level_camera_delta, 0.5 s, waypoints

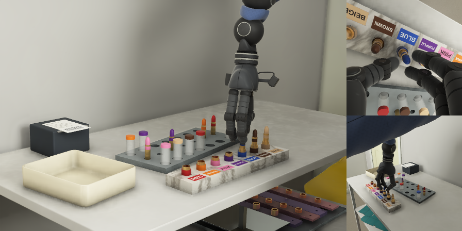R 180 389 1420, -5 98 -17, -40 -18 -90, 14, tips 0 -20 176, 15 22 179, -15 12 175. Camera 472, 1 24 97, 100 -2 0

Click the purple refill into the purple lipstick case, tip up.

R426468533501500501506t500498501i500499500m500509503
